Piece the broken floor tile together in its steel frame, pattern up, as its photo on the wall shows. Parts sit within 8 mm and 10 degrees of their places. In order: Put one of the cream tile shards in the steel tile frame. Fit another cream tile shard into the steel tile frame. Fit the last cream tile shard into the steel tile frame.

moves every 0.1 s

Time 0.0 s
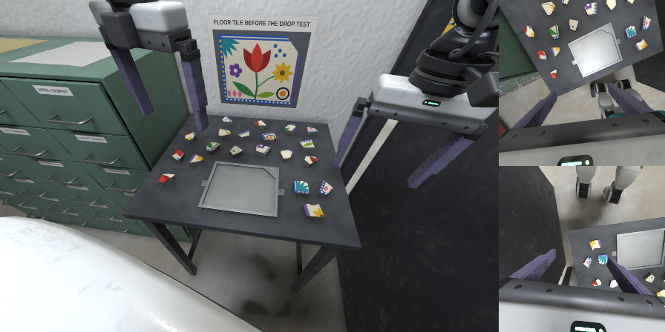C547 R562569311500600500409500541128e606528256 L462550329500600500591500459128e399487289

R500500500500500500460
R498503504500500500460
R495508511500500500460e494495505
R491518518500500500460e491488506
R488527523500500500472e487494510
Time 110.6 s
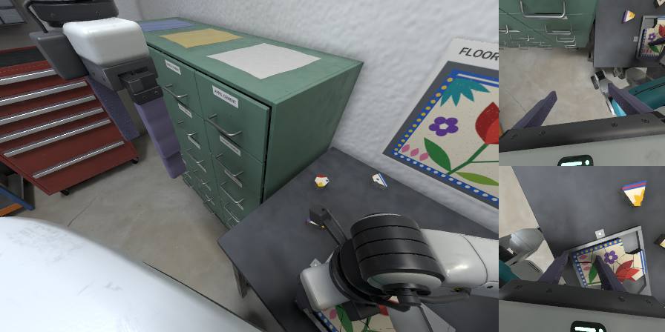C547 R536615266500600501597500524067e609552251 L460551304500600500576500435128e389491282

R507494523499520500500 L511500470500515500500
R512498539500532500500 L507500480500511500500
R516500553501541500500 L504500491
R518500559500545500500 L501500497499502500500
R519500562500547500500
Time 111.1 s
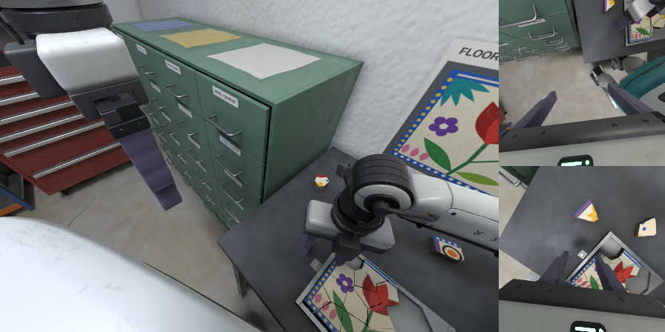C547 R542613289500600499593500463067e608551253 L464551295500600500564500423128e390489281

R520500563501547499500 L500500500
R520500563501547499500
R520500563501547499500
R519500562502546499500
R518500560502544499500
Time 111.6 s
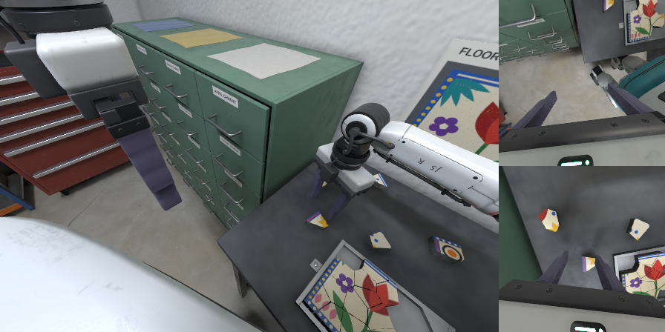C547 R553613322500600499530499405067e597550262 L464551295500600500564500423128e390489281

R517500555502541499500
R514500546502536499500
R512500539502532499500
R508502528501523499500
R504505516501513499500
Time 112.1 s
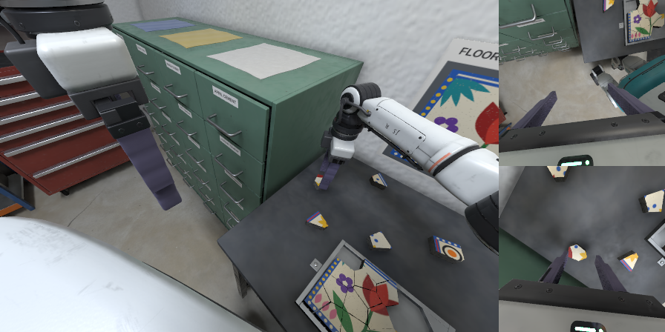C547 R560614345499600499467498406067e577546273 L464551295500600500564500423128e390489281

R502504508502505499500
hold
R500501501501500500500
hold
hold
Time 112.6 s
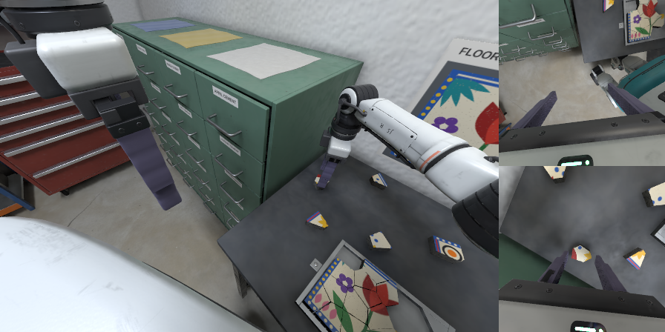C547 R560615347500600500463500407067e576546273 L464551295500600500564500423128e390489281

R500504500
R500509500500501500500
R500511500
R500511500
R500508500
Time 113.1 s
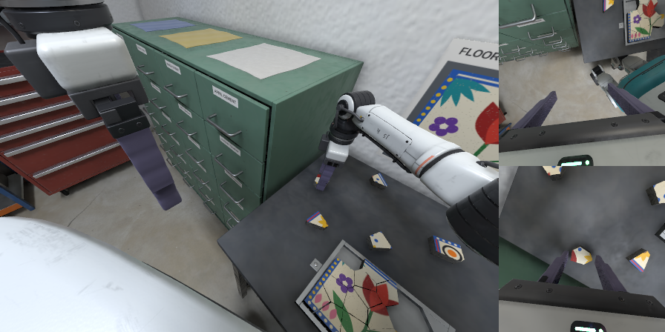C547 R560619347500600500462500408067e575548273 L464551295500600500564500423128e390489281

hold
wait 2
R500500500500500500460
R500500500500500500460
R500500500500500500460
R500500500500500500460
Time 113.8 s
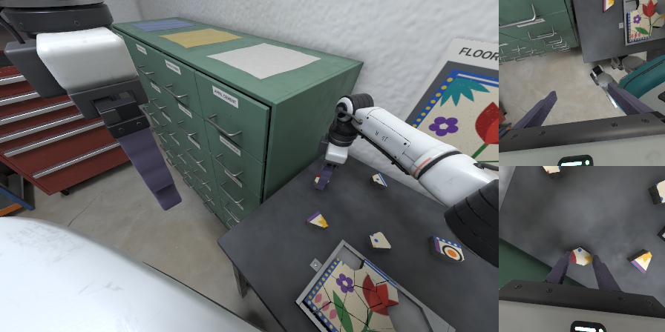C547 R560620347500600500462500408053e575549273 L464551295500600500564500423128e390489281

R500500500500500500490
R500500500500500500490
R500498500500500500490
R500493500
R500486499
R500478497
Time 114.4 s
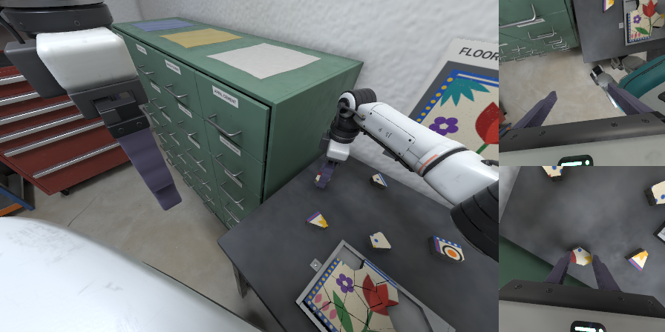C547 R560616347500600500462500408053e576548273 L464551295500600500564500423128e390489281

R502476490500498500500
R504484476499495500500
R506493462499493500500
R508498451499492500500
R509500443499492501500
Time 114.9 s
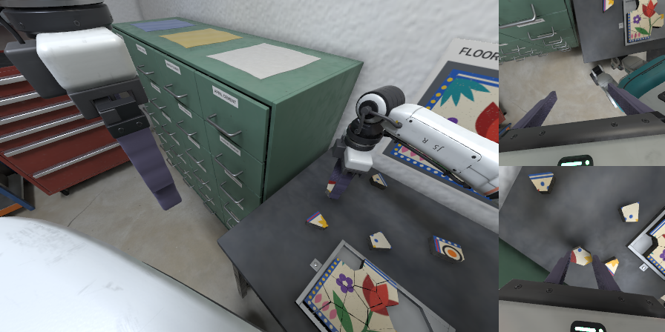C547 R563610329501600501472501404053e595548264 L464551295500600500564500423128e390489281

R509501439499491501500
R510501437498490501500
R510500436498490500500
R510500435498490500500
R510501435498490500500e529499454
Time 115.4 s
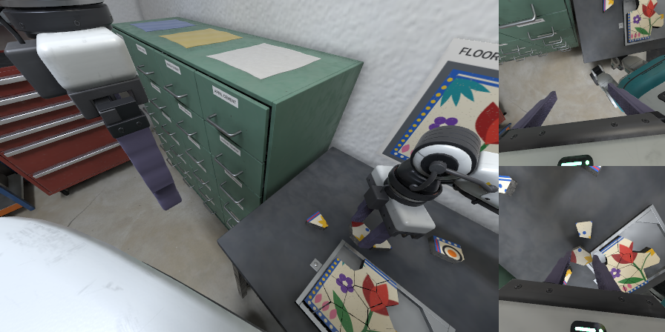C547 R569610294501600501490501400053e617551241 L464551295500600500564500423128e390489281

R509501436498490501500e526496452
R509501436498490501500
R509501437498490500500
R509500443499491500500
R507501453499492500500
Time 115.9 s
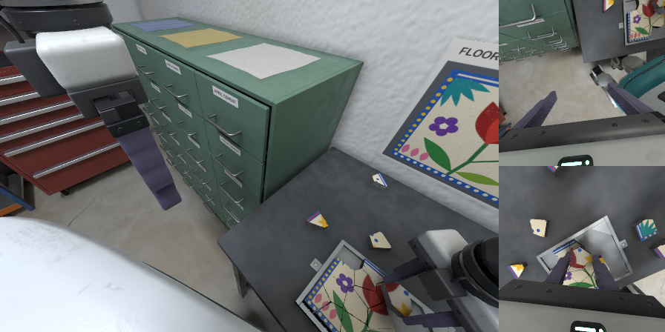C547 R574610262500600501508501400053e628548213 L464551295500600500564500423128e390489281

R504504471499495500500
R502507486499497500500
R501505495
hold
hold
hold
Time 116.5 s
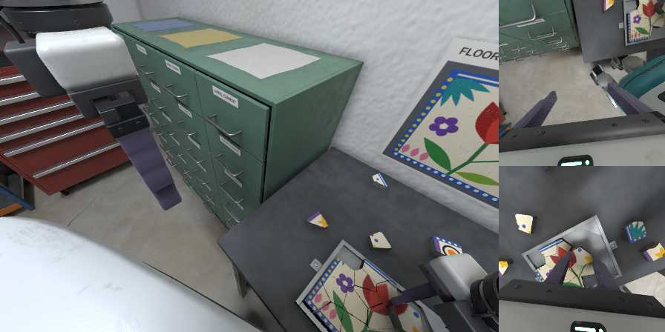C547 R575612256500600500512500401053e630548205 L464551295500600500564500423128e390489281

R502501500500501500500
R503503500
R502504500500501500500
R500504500
R499505500
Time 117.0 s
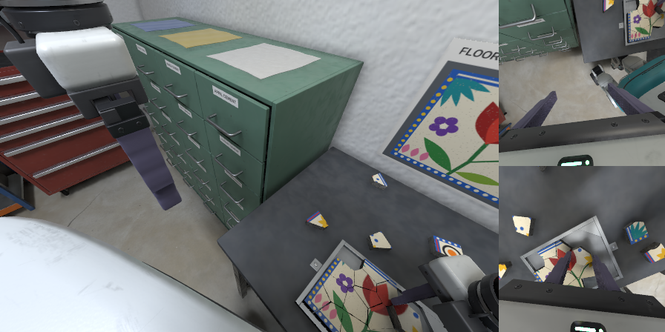C547 R575614256500600500511500401053e630548204 L464551295500600500564500423128e390489281

R499506501
R499505501
R499505500
R499505500
R499505501
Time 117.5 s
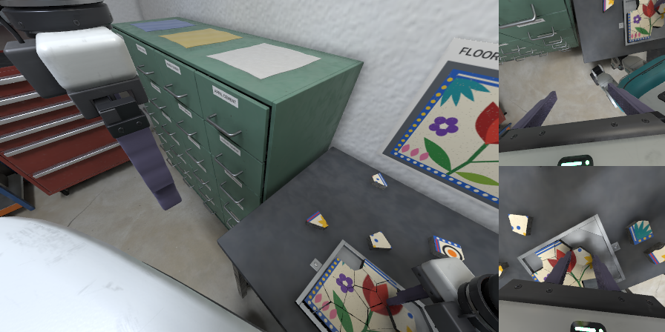C547 R575617256500600500511500401053e629550204 L464551295500600500564500423128e390489281

hold
R500501500
hold
hold
R500500500500500500514
R500500500500500500506
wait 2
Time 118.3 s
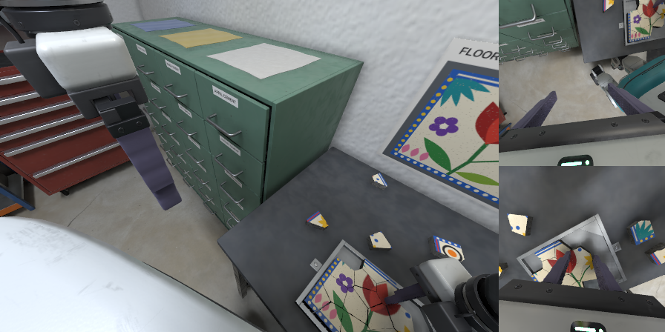C547 R575618256500600500511500401059e629550204 L464551295500600500564500423128e390489281

R500499500
R500494500
R500489501
R502490507500501500500
R505493516500502501500
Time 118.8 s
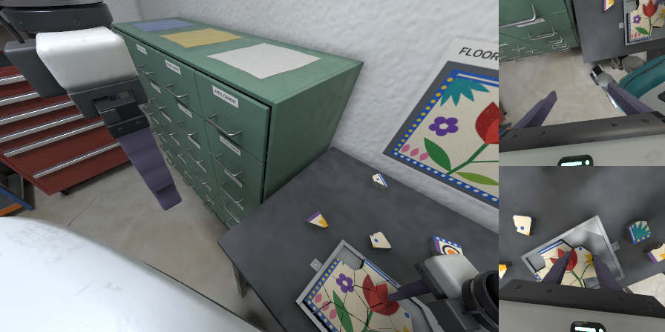C547 R575614257500600500510500401059e629549205 L464551295500600500564500423128e390489281

R510497533500504500500e499497520
R515499548500505500500e495500532
R518500558500506500500
R519500561500507500500
R518500556500506500500
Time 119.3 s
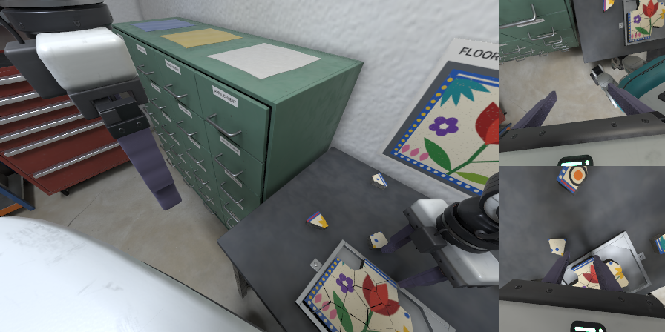C547 R583613283499600499500499400059e626550222 L464551295500600500564500423128e390489281

R515500547501505499500
R509503531502504499500
R505506516
hold
R501502501
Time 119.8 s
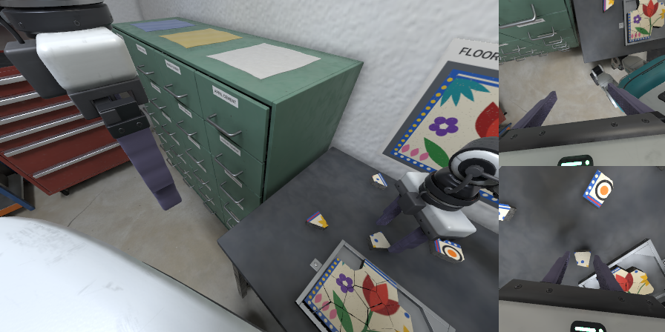C547 R588615298500600500495500400059e622551231 L464551295500600500564500423128e390489281

hold
hold
R500505500
R499511500
R499513500
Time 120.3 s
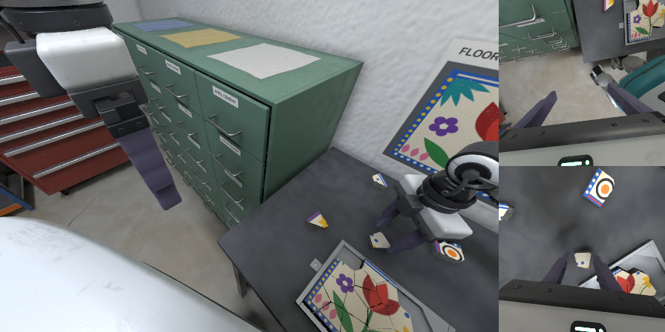C547 R587617297500600500495500400059e622552231 L464551295500600500564500423128e390489281

R500511500
R500507500
hold
R500500500
hold
R500500500500500500460
R500500500500500500460
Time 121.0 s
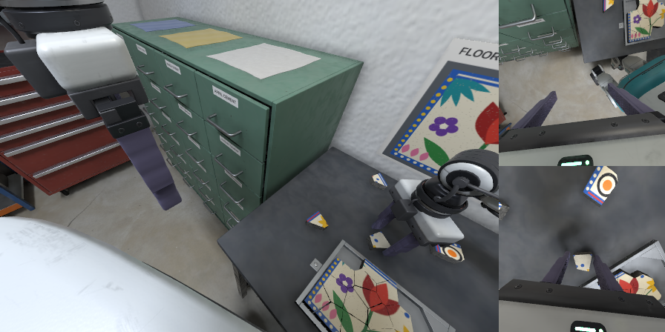C547 R587621297500600500495500400059e622554231 L464551295500600500564500423128e390489281

R500500500500500500460
R500500500500500500460
R500500500500500500490
R500500500500500500490
R500499500500500500490
R500493500
R500486500
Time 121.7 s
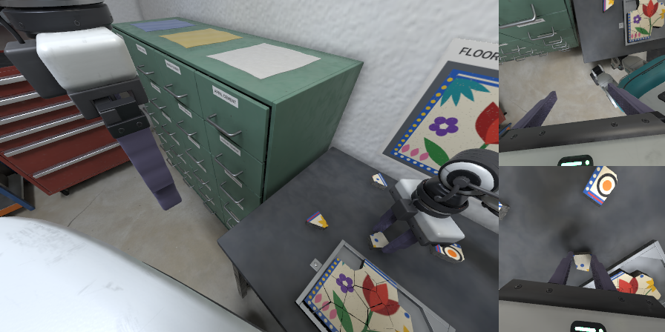C547 R587620297500600500495500400044e622553231 L464551295500600500564500423128e390489281

R500479496
R500476489499502500500
R501483472499504500500
R501493454500506500500
R501499440500508500500e515493449
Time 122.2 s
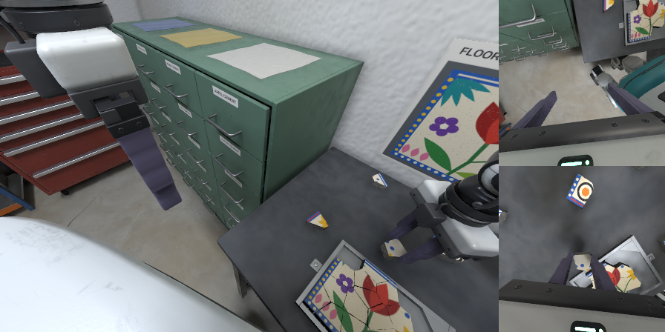C547 R588611286501600501489501401044e626549221 L464551295500600500564500423128e390489281

R500500434499509501500e512490443
R500500437499508501500e507490443
R500501445499507501500e502488449
R500504464498505501500
R500507482
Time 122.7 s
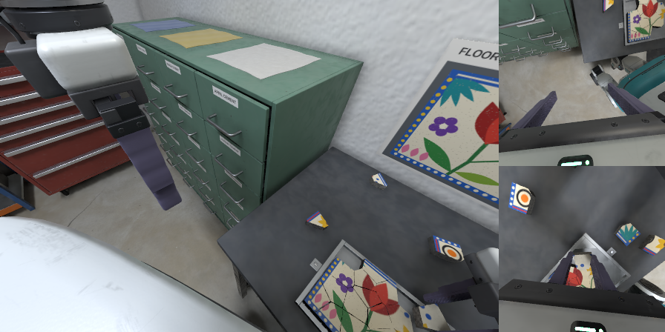C547 R588611256500600501476501403044e630544194 L464551295500600500564500423128e390489281

R500506494499501500500
R500502498
hold
hold
hold
R500501500
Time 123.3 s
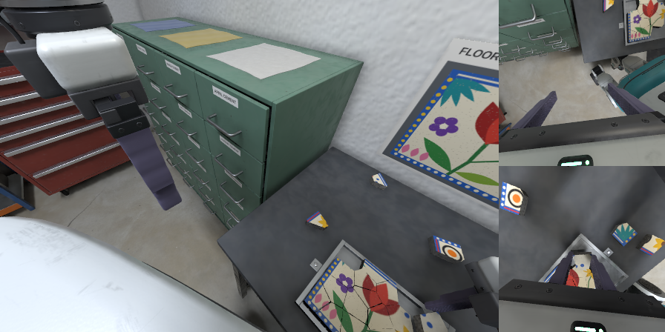C547 R588613254500600500475500403044e630544192 L464551295500600500564500423128e390489281

R501502500500499500500
R501504500
R500505500
R499505500
R499505500
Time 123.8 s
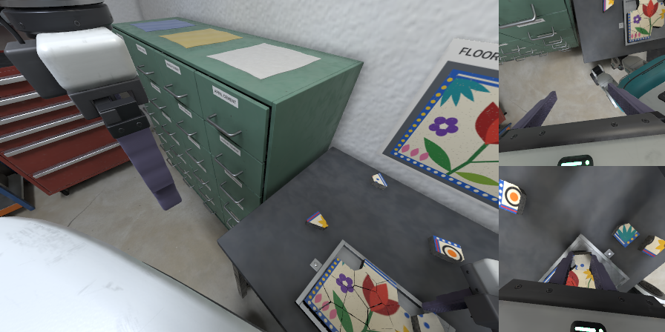C547 R588615254500600500476500403044e630545192 L464551295500600500564500423128e390489281

R499505500
R499504500
R500504500
R500504500
R500504501
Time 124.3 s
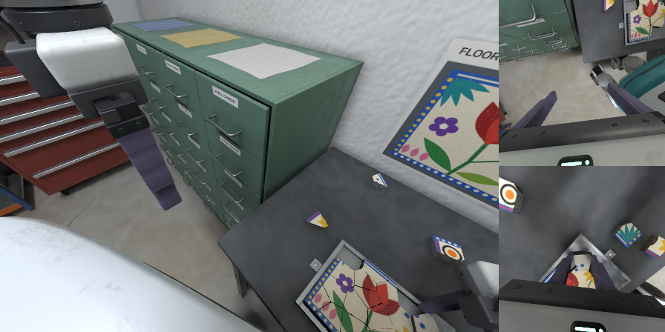C547 R588618254500600500476500403044e630545192 L464551295500600500564500423128e390489281

R500504501
R500504500
R500503500
R500502500
hold
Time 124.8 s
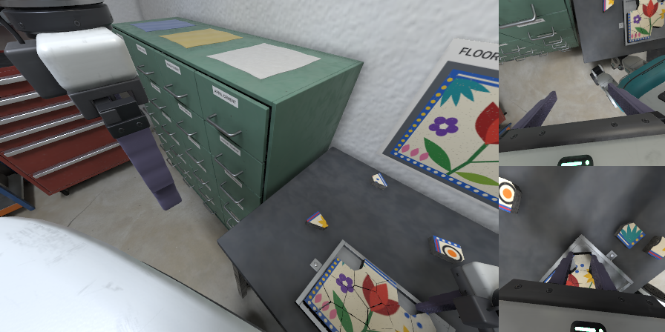C547 R588619255500600500476500403044e630546193 L464551295500600500564500423128e390489281

hold
R500500500500500500520
hold
hold
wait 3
R500499500
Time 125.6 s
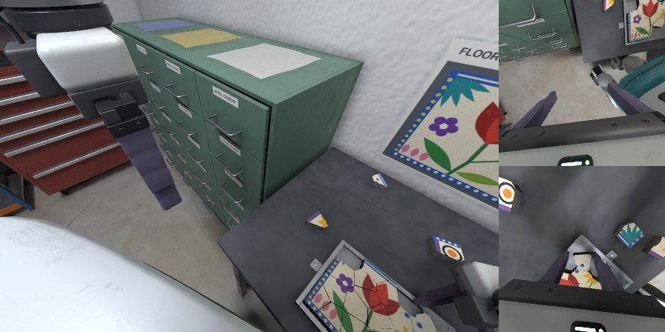C547 R588619255500600500476500403064e630546193 L464551295500600500564500423128e390489281

R500494500
R501489500500499500500
R501487504500494501500
R503487511500486501500
R506492522500472502500
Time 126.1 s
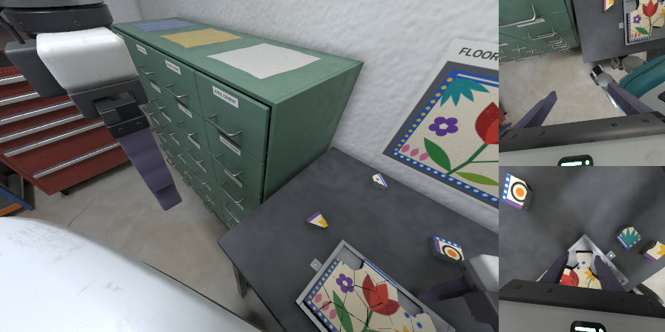C547 R589614257499600500486500401064e630545194 L464551295500600500564500423128e390489281

R508497532500460502500
R510500539500455502500
R510500542499452503500
R510500542499451503500e495503541
R511500543499451502500e493501541
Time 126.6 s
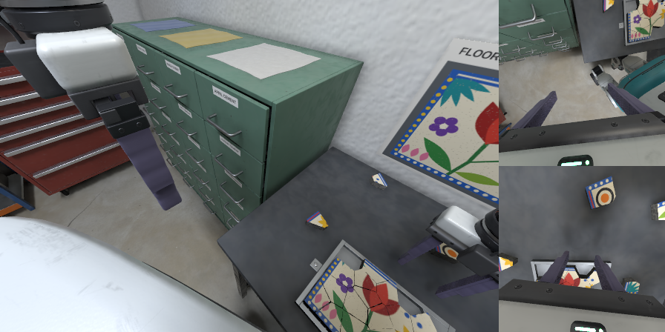C547 R594613277495600495564500424064e629548212 L464551295500600500564500423128e390489281

R511500543499451501500e490501542
R511500542498452501500e487498543
R511500542498452500500
R511500543499451500500
R511501543498451499500
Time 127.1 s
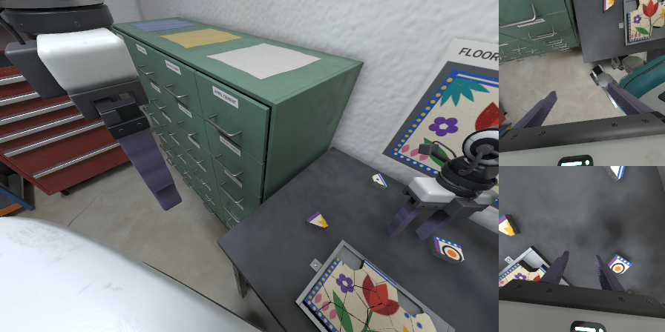C547 R599613300500599488600501505064e621547236 L464551295500600500564500423128e390489281

R512500543498451498500
R512500543499451498500
R512500543499451498500
R511501543499451497500
R511501543500451497500
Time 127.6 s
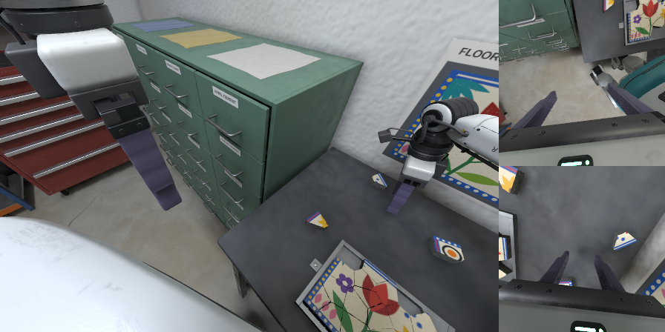C547 R605614324513599489556502583064e606544256 L464551295500600500564500423128e390489281

R512500544501451497500
R512499543501452496500
R511500538501455496500
R509501532501460497500
R507504522502472498500
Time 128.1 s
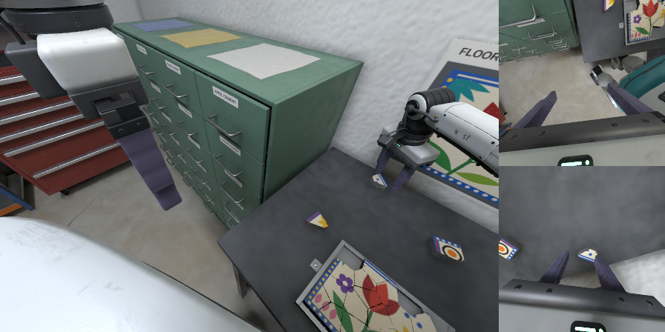C547 R610614344520598504475501597064e592542267 L464551295500600500564500423128e390489281

R504506512502486498500
R502505504501495499500
hold
hold
R500505500
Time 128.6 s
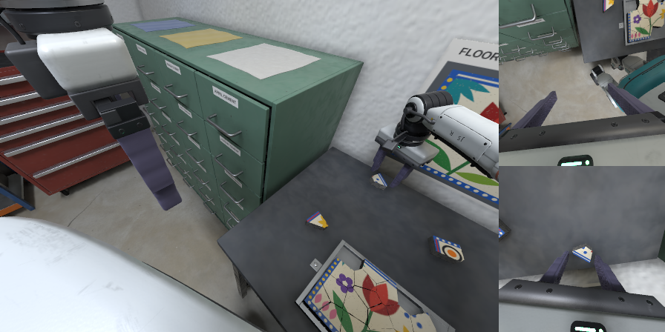C547 R611615347521598508462500593064e591543267 L464551295500600500564500423128e390489281

R500510500
R500512500
R501510501
R500506501
R500502500
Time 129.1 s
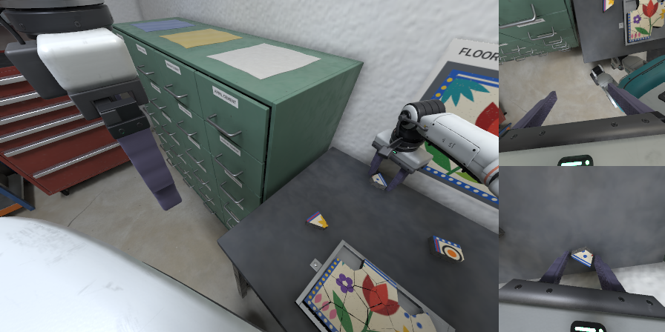C547 R611620348520598508462500593064e590546268 L464551295500600500564500423128e390489281

hold
hold
R500500500500499500460
R500500500500499500460
R500500500500500500460
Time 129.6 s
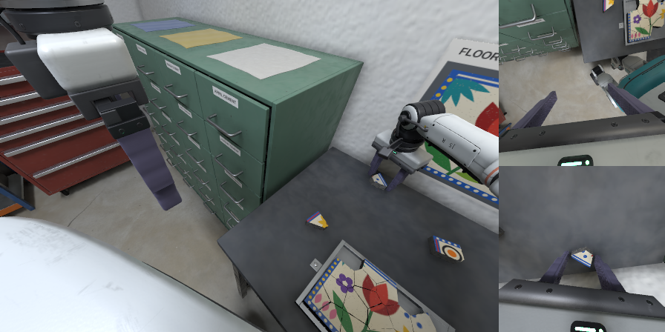C547 R611620348521597509462500592064e590546267 L464551295500600500564500423128e390489281

hold
R500500500500500500460
R500500500500500500490
R500499500500500500490
R500495500500500500490
R500488500
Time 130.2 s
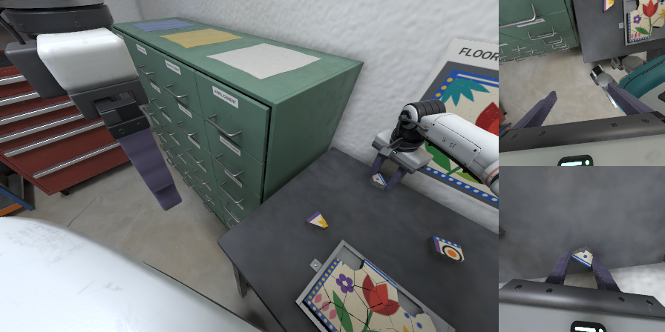C547 R611619348521597509462500592051e590545267 L464551295500600500564500423128e390489281

R498478498500499500500
R494471496500496500500
R486476489500489500500
R477485483500484500500
R470492476499480500500
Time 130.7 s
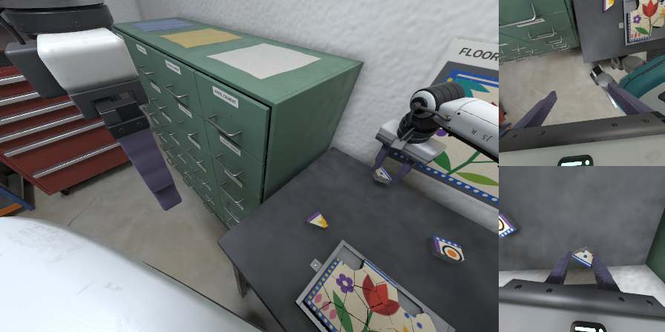C547 R605608343520597512449500586051e601540260 L464551295500600500564500423128e390489281

R461496469499475501500
R454499464499471501500
R450501461499469501500
R448501459499468501500
R447501459499468501500
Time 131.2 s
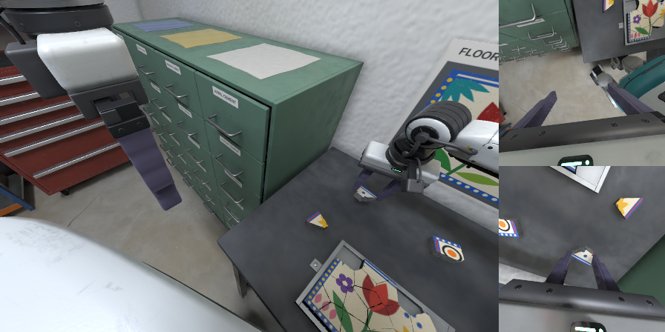C547 R581607324511597521412500547051e615539247 L464551295500600500564500423128e390489281

R449501461499469500500
R455501465498470500500
R464501472498475500500
R477501482499484501500
R489501492499492501500
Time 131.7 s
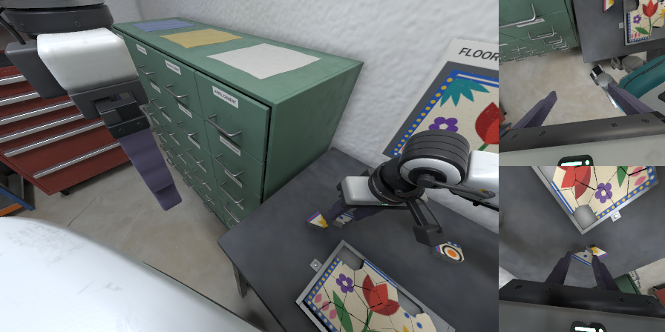C547 R560607307501597523400501502051e617540244 L464551295500600500564500423128e390489281

R496500498
R499500500500499500500
R500500500
hold
B500500498
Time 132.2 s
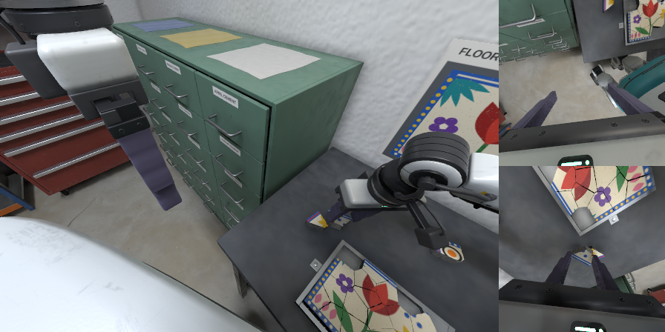C547 R559607307500597522400500499051e617540244 L464551295500600500564500423128e390489281

B498500489
B495500474
B492500458
R501499499 L501499500 B490500445
R501500499 B489501436
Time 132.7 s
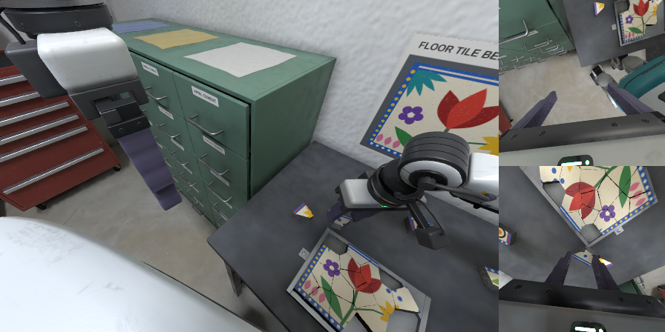C547 R559607306500597522400500499051e617540243 L464551295500600500564500423128e390489281

L501500500 B489501432
B488501432
B489501437
B490501445
B493500458
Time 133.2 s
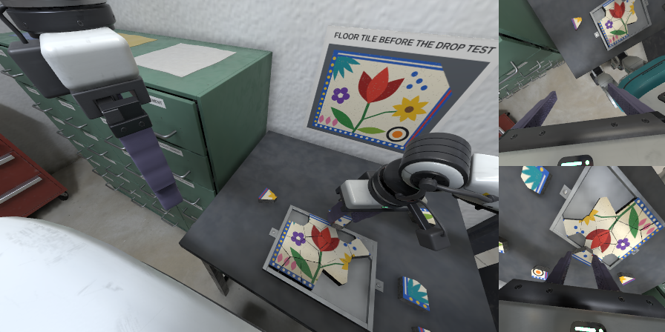C547 R559607306500597523400500499051e617540243 L464551295500600500564500423128e391488281

B496500473
L499500500 B498500489
R499500501
hold
hold
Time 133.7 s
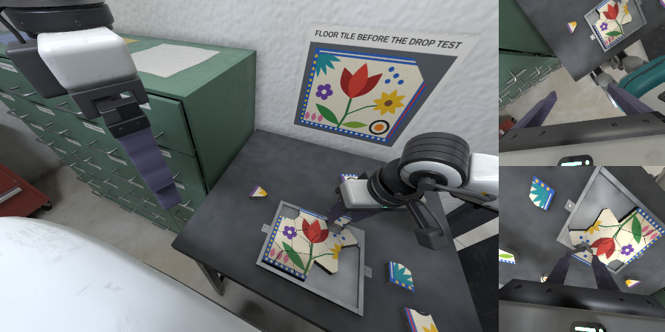C547 R559607306500597522400500499051e617540244 L464551295500600500564500423128e390489281

hold
hold
hold
R501504499
R502509499500501500500
R501511499
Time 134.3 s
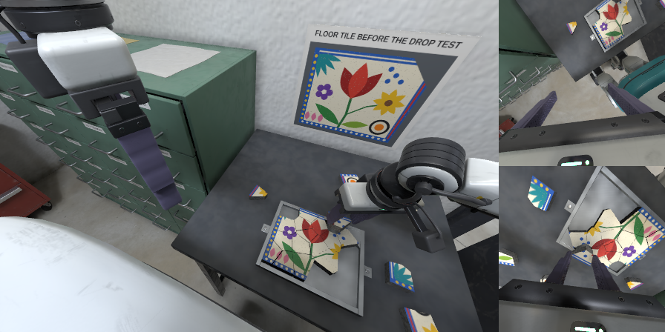C547 R559610306500597522400500500051e617541243 L464551295500600500564500423128e390489281

R500510500
R500506500
hold
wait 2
R500500501
R501500502500501500500
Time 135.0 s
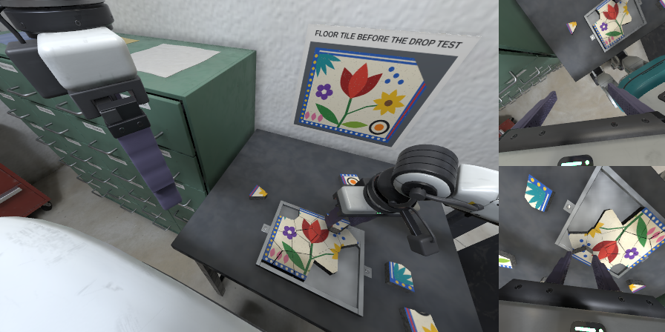C547 R560612306500597522400500500051e617542243 L464551295500600500564500423128e390489281

R501501502
R501502502500501500500
R501503502
R500504501
R499505499
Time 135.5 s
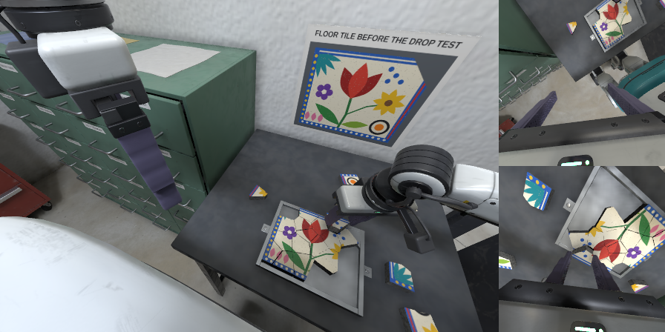C547 R560614307500597522400500501051e617543244 L464551295500600500564500423128e390489281

R499505498
R500505498
R500505499
R500504499
R500503500
